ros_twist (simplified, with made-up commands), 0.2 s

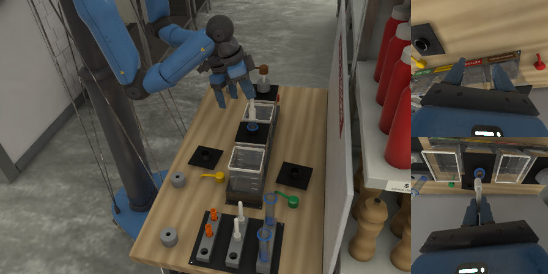R 489 -152 311, 33 8 -94, -23 97 0, 11. L 368 41 139, 18 -9 -98, 43 90 0, 63. Base. Camera 656 -1042 920, -26 71 -65, 96 26 -10

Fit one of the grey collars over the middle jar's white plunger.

right_twist: {linear: {x: 0.002, y: 0.029, z: -0.046}, angular: {x: 0.01, y: 0.01, z: 0.08}}
right_gripper: {position: 0.000}
left_twist: {linear: {x: -0.046, y: 0.239, z: -0.068}, angular: {x: 0.04, y: 0.14, z: 0.86}}
left_gripper: {position: 0.063}
cmd_vel: {linear: {x: 0.000, y: 0.000}, angular: {z: 0.00}}
